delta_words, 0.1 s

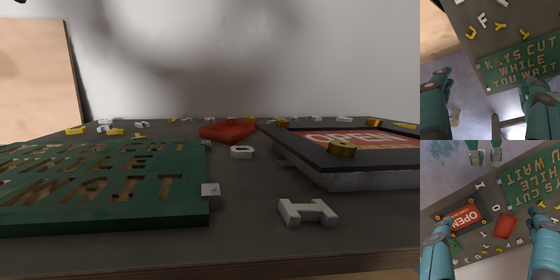R 70 -177 175, 0 100 0, -94 0 34, 126, tips 0 -75 146, 12 74 147, -12 74 147. L -370 -143 306, 0 100 0, 94 0 -34, 126, tips 0 75 145, 12 -74 147, -12 -74 147. Base. Camera 132, 0 34 94, 100 0 0

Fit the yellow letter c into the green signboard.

R right 0 L right 0 B490533498
